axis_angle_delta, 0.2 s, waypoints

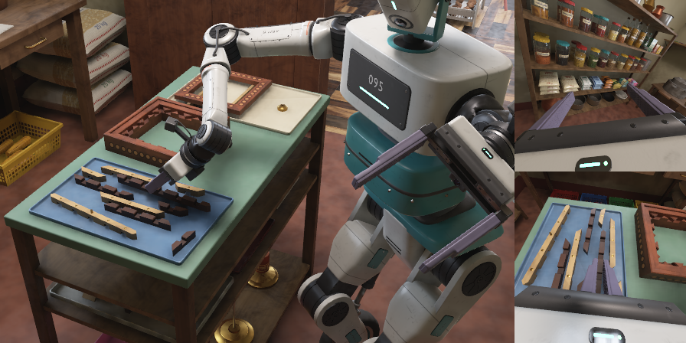R 523 -329 38, 40 -55 -73, -81 -58 0, 13. L 425 424 440, 95 8 -29, 20 -88 44, 128. Base. Camera 885 931 967, -38 -73 -57, -89 45 1

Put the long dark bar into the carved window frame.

right position: -0.1 -0.1 2.3; rotation: -0.52 0.44 -0.74 0.1; gripper: 0.0
left position: 0.0 0.0 0.0
base: 0.0 0.0 0.0
